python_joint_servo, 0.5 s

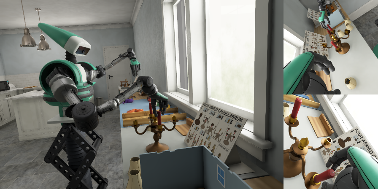R joints 43 45 -36 106 64 -73 -5, 504 -151 267, 2 1 -100, 71 70 2, 33, tips 15 23 124, 24 70 126, 6 71 125, -10 40 63, -22 40 56. L joints 81 84 -52 88 123 -101 -59, 381 421 465, 0 0 -100, -28 96 0, 41, tips 15 -19 124, 24 -75 126, 6 -75 125, -10 -40 66, -21 -39 60. Torso joints 359. Base. Camera 396 -1133 538, 2 99 -16, 100 -3 -8
right.servo_j([0.746, 0.786, -0.622, 1.856, 1.119, -1.278, -0.085])
right.gripper.move(0.033)
right.move_thumb(0.015, 0.023, 0.124)
right.move_index(0.024, 0.070, 0.126)
right.move_middle(0.006, 0.071, 0.125)
right.move_ring(-0.010, 0.040, 0.063)
right.move_little(-0.022, 0.040, 0.056)
left.servo_j([1.413, 1.471, -0.908, 1.531, 2.151, -1.767, -1.026])
left.gripper.move(0.041)
left.move_thumb(0.015, -0.019, 0.124)
left.move_index(0.024, -0.075, 0.126)
left.move_middle(0.006, -0.075, 0.125)
left.move_ring(-0.010, -0.040, 0.066)
left.move_little(-0.021, -0.039, 0.060)
torso.move(0.359)
base.move(0.000, 0.000, 0.000)

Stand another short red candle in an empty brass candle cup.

right.servo_j([0.786, 0.783, -0.609, 1.864, 1.140, -1.324, -0.070])
right.move_index(0.024, 0.071, 0.126)
right.move_ring(-0.010, 0.040, 0.065)
right.move_little(-0.022, 0.040, 0.058)
left.gripper.move(0.042)
left.move_ring(-0.010, -0.040, 0.065)
